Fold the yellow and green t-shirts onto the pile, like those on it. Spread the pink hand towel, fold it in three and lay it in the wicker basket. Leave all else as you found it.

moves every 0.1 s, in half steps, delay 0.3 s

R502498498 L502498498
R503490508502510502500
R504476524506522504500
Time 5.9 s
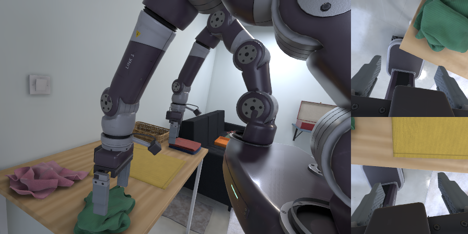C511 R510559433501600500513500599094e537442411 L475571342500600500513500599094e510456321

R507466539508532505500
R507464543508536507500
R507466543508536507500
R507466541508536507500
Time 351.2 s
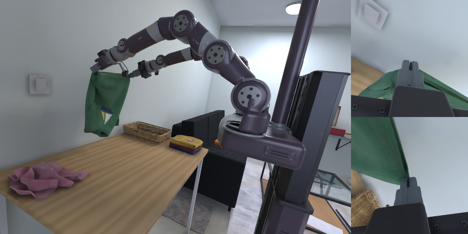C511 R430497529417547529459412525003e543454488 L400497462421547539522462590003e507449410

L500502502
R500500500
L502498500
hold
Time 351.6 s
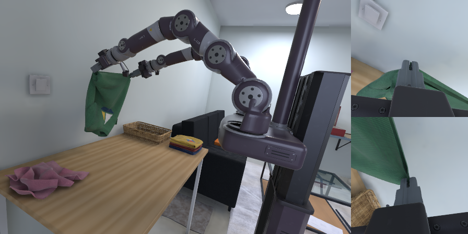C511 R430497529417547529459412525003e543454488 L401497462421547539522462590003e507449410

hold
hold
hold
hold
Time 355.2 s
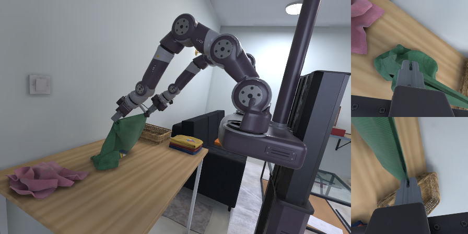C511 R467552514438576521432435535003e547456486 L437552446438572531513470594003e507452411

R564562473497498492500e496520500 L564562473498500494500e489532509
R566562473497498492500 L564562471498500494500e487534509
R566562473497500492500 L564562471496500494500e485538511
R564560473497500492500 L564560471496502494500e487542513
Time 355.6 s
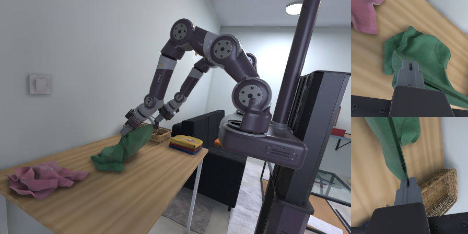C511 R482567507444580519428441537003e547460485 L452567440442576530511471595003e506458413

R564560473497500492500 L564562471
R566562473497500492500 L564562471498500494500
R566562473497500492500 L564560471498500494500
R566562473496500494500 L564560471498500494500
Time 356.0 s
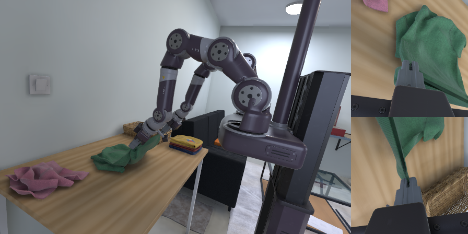C511 R495580501448584516424446537003e546466485 L465580435446579529511472595003e503466415

R566560473496500494500 L566562471498500494500
R568560471496500494500 L566562471496500494500
R568560471496500494500 L566562471496500494500
R568562471496500494500 L568562469498500494500
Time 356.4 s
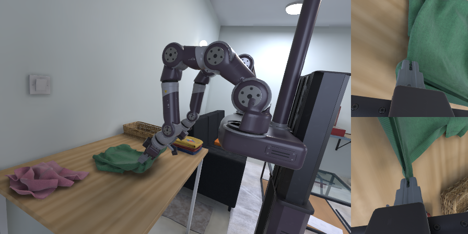C511 R508593496452587514422451539003e545475484 L479593429449581528509472596003e501479417

R564558475498500494500 L564556471498500494500
R541536483 L541534481
L515512493
hold
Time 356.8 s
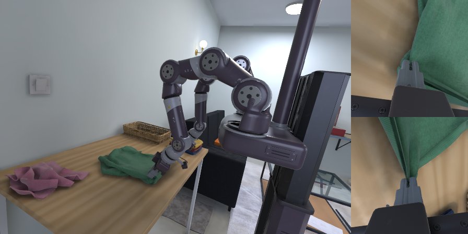C511 R522606490456589512420456540003e544487483 L493606423453584527508473596003e501494419

hold
R502498500
hold
R502498500498500500527
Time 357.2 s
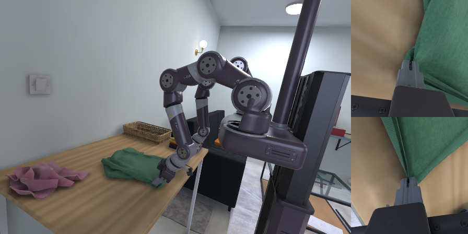C511 R526609489457590512419456540003e544489483 L496609422454585527508474596003e501496420

L502500498
hold
hold
hold
hold
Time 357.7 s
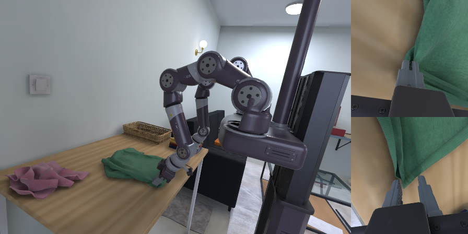C511 R526609489457590511419457540030e544488483 L496609422454585527508474596003e501496419

hold
hold
R502498498
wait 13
Re484502503
hold
hold
hold
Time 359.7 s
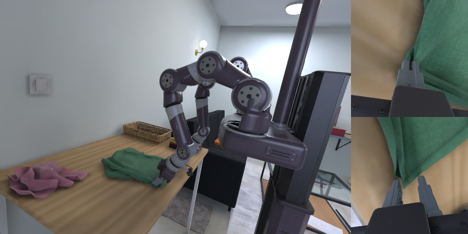C511 R526609488457590511419457540030e543488483 L496609422454585527508474596003e501496419

hold
hold
hold
R500498500
hold
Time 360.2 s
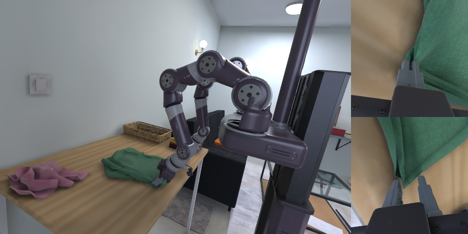C511 R526609488457590511419457540030e542489484 L496609422454585527508474596003e501496419

R502496500500500498510
R502482496496504494500
R502464494493510487500
R504454494491512483500
R501452492489514483500
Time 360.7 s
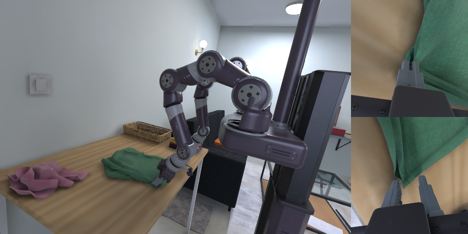C511 R526609489459590511419458541040e542487484 L496609422454585527508474596003e501496419

R479462480487520485500
R454472467487526489500
R439476455487530489500
R437476453487532491500
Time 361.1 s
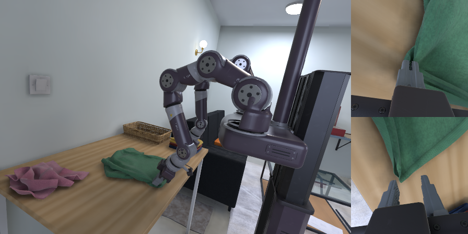C511 R526599487469595508419470551040e542474481 L496609422454585527508474596003e501496419

R437476453487532491500
R439478455487530491500
R441478458487528491500
R441480458487528491500
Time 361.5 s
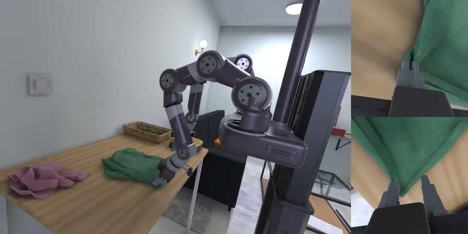C511 R513595479478597505431481570040e538470473 L496609422454585527508474596003e501496420

R437490451488528493500
R434506447492528497500
R432516443496526500500
R430518441498526502500
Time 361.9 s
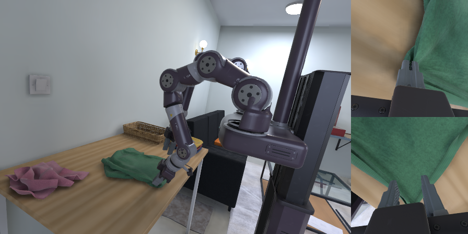C511 R502591470486599500447492584040e527467468 L496609422454585527508474596003e501496420

R430518441496528502500
R434520439494528502500
R432520441494528504500
R432520441492528503500
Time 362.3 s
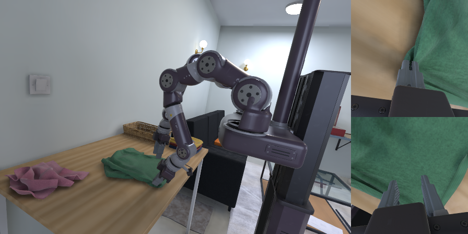C511 R488595458487599500463496593040e523476459 L496609421454585527508474596003e501496420

R444534448494522504500
R459556457496516502500
R476562472496508502500
R489550487
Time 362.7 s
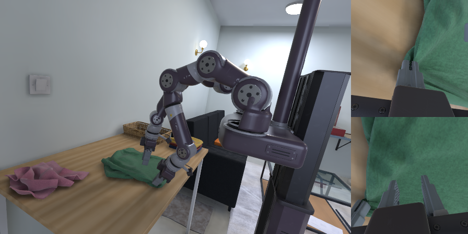C511 R475601446487599498483499598040e522488453 L496609421454585527508474596003e501496420

R496528498
hold
hold
hold
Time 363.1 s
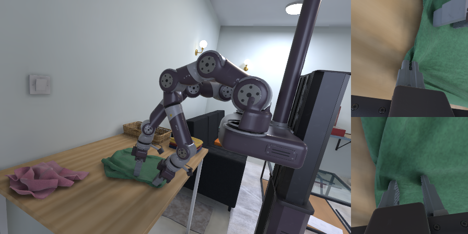C511 R471612441488599498488501599040e522501451 L496609421454585527508474596003e501496420

hold
hold
L512496495496500494509
L525494490493500485500
